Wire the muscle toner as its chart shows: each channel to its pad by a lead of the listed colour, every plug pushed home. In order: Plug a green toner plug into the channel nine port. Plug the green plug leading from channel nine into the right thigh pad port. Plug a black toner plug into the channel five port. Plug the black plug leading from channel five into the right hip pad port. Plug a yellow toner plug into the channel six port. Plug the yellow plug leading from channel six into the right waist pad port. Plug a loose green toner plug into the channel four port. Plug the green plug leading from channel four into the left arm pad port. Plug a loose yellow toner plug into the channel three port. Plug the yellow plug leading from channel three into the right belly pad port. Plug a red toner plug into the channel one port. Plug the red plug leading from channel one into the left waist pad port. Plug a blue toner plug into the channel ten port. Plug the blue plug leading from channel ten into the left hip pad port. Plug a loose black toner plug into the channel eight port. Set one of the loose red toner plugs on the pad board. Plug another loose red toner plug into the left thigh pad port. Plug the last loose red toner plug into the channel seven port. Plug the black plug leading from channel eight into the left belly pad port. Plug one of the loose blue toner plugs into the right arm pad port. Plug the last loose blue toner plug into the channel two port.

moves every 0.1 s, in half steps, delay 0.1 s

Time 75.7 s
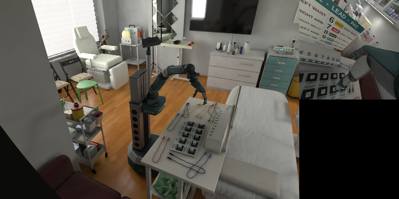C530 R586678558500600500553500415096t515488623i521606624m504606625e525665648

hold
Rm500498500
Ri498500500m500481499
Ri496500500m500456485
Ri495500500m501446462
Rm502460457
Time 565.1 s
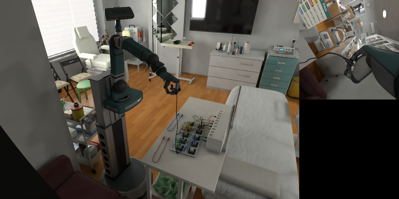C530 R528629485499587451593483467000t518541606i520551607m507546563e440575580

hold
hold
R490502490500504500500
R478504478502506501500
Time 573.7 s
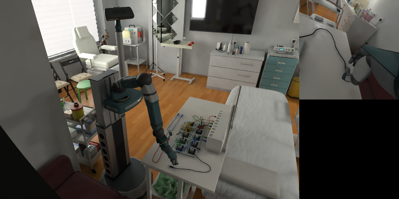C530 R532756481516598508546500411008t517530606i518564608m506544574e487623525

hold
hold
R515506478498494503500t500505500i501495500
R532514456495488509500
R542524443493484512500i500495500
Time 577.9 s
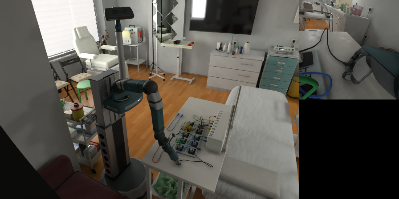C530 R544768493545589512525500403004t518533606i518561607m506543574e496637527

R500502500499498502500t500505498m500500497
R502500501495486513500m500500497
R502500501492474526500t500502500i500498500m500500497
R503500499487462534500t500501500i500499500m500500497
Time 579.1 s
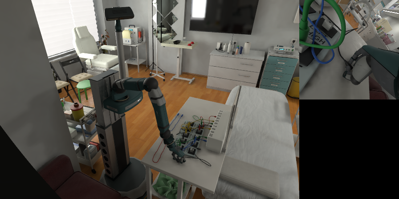C530 R543768491493599486587499450001t518535606i518559607m506544568e497632530

R501502503461450515500
R501502503457454510500m500500502
R501502503454456508500m500500502
R499502502455462506500
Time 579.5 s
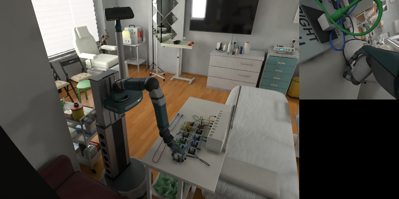C530 R543767491494589455599499484002t517534606i518559608m506544571e499634531

R499504502459468504500
R499504502474482501500m500500499
Rt500499500i500501500
Rt500498500i500502500
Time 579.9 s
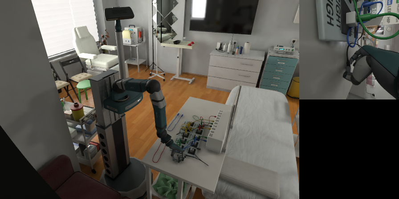C530 R544766490502576434600500503002t517534606i518559608m506544571e501638531

hold
hold
Rt500504501i500496501m500500504
hold
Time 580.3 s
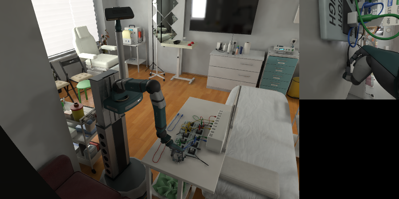C530 R544766490502575434600500503004t517533606i518560607m507544571e501638531

Rt501500500i500501500
Rt501501498i500499499m500500499
Rt502504497i501497498m500500497
Ri501496498
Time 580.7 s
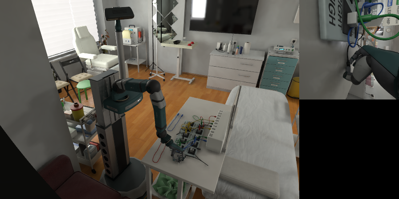C530 R544766490502576434600500503002t517534606i518559607m507544574e501638531

Rt501505498i501495498m500500497
Rm500500497
R498498499m500500497
R500484500m500500497
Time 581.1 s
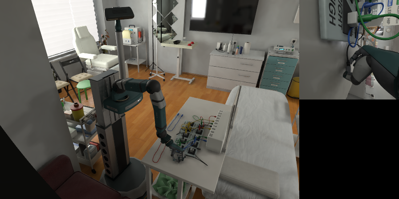C530 R544766490502576434600500503001t517535606i519559607m507544569e501637531

R500470500m500500497
R500460500t500503499i500498500m500500497
R500460500t500502499i500499500m500501498
R500476500
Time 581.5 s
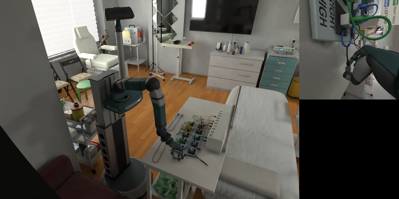C530 R544760490502576435600500503001t517535606i518558607m507544566e499631533

Rm500500501
Ri500498499
hold
R498494499t501503499i501497499
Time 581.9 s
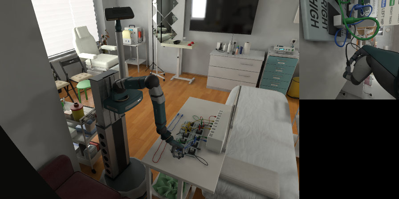C530 R544758490502576435600500503001t517535606i518559607m507544566e499630533

R498472499t501506498i501495498m500500499
R500444500m500501498
R503414502499498502500
R512394507498494503500i501495498m500501498
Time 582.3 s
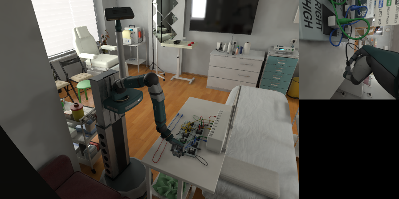C530 R544750490502576435600500503001t518535607i519558607m507545565e495620536

R543404525497482512500t501507496i501494497
R575428546494468522500t501508496i501493497
R599462564490456529500t501509495i501492496m500500499
R607488575491452532500t501511494i502491495
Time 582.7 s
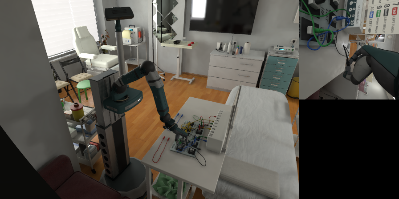C530 R555732497505573432597512520001t518535607i518558607m507545563e494608547

R608498585489450531500t501512493i502490494
R603500594488450528500t501513492i502488493
R599500601488450528500
R594500605489450526500
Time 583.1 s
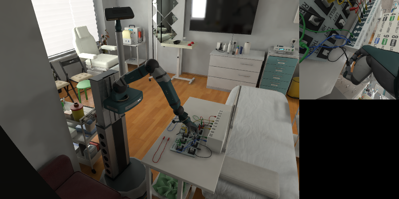C530 R577731515515570430578535551001t517535607i518558607m507545563e502612557

R589502609488450525500
R583502613489450524500
R576508613488452521500
R565520607489456519500
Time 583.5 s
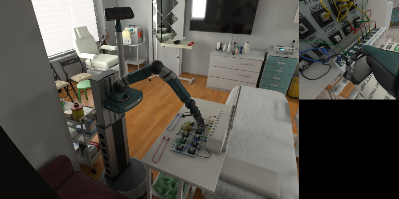C530 R596731537528567432547553571001t517535606i518558607m507545563e510619568

R540550567493472512500
R518574529
R506578506500498500500
R504568500t502511494i502490494
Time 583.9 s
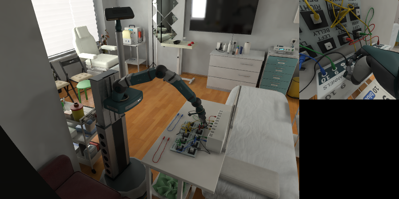C530 R604743549534567434530559575001t517535606i519558608m507545563e516632571

R503554499i502490495
R502542501t502509495i501492495
R500524500t501505497i500495497
hold
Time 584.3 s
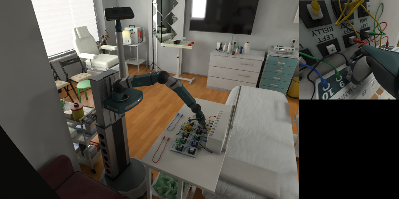C530 R605754548534567434530559575001t517535606i518558608m507545563e519639571

Rt501506497
hold
hold
R500500500
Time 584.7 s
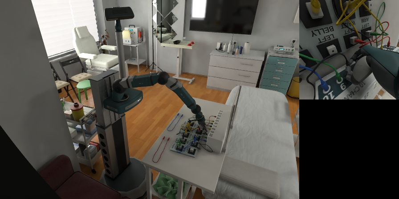C530 R605754548535567434530559575001t517535606i518558607m507545563e519639571

hold
hold
R502500497
R505500491500502500500
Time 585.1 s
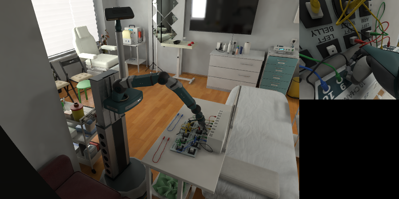C530 R605754548535567434530559575001t517535606i518558607m507545563e519639571

R507500492
R505498496
R504498498
R504500498
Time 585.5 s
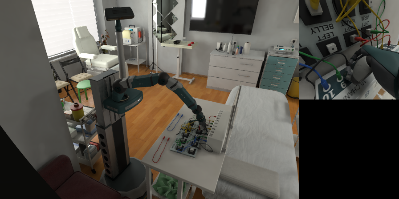C530 R606754547534567434530558575001t517535606i518558607m507545563e519640570

R506500497
R506500497
R506500497502506497500
R508500498505510496500
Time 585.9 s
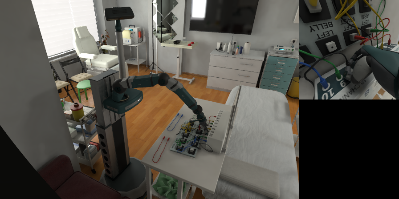C530 R607754547534567434532558575001t517535606i518558607m507545563e519641570

Rt501508496i501493497
Rt501509496i502492497
Rt501510495i502491496
Rt501511494i502490494
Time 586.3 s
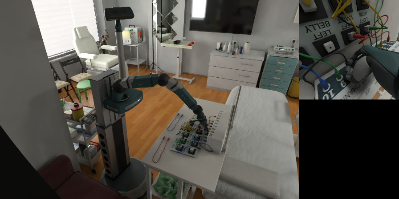C530 R608754547532568434535556575001t518535606i519558608m507545563e519642570

Rt501512493i502489493
R503500499t501513493i502488493
R507500500
R510500499t500510495i497491494
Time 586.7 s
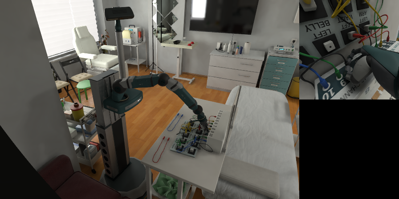C530 R608753546532568434535556575000t518535606i526556607m507545563e519642570

Rt500504499i495497498
R503502502499500497500t501499500i498502501
R499502502498500487500t501497500i501504500
R495504501496500479500t500495500i501506500
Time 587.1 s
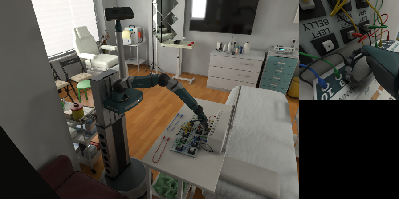C530 R609754546535566434537555575003t519534606i522559608m507545563e519641570

R493504500497500485500t499494501i498507500m500499505
Rt499497500i498504500m500498507
Ri497502500m500498508
Rm500500506
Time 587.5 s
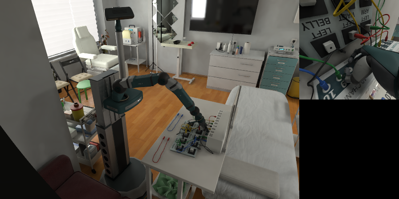C530 R608754546539563433541554574009t518529606i520565608m507543570e519640570

Ri498500500m499500504
Ri498500500
hold
Rt500501500m500500501
Ri500499500
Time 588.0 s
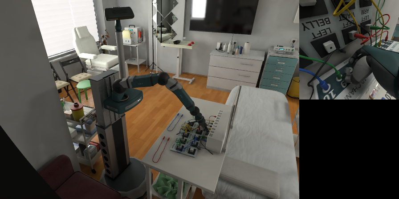C530 R608754546539563433541554574009t518530606i518565608m506543574e519640570

hold
R497498501
R494492506
R484478521501496498500
R474460533
R470426531500496500500
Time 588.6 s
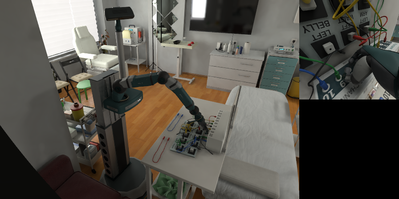C530 R606751549540563433540553575008t518530606i518564608m506543574e517633572

R475402515502500501500
R487408479513520498500
R497430441523544497500
R503460414529558494500
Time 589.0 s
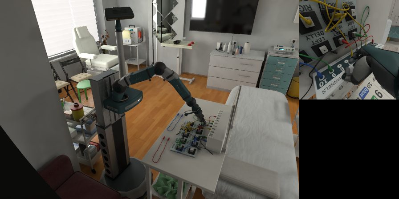C530 R601733549535566434547549573008t518530606i518564608m506543574e511619571

R502480402533564491500
R496490399533568491500
R492492398534568490500
R488492401532566489500
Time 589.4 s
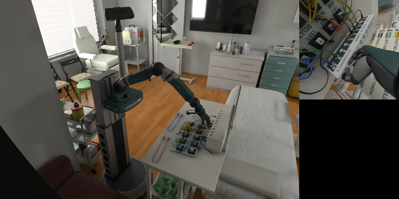C530 R600729530509580441581529552008t518530606i518564608m506543574e509621561

R485492399533566487500
R482492399531568486500
R477492399531566483500
R475492400531566483500
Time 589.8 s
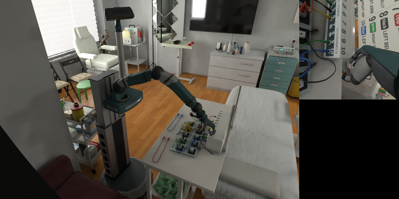C530 R596728509493592462599512510008t518530606i518564608m506543574e507623551

R470492400531566483500
R467492398530568480500
R467494402528564479500
R466500418523554484500
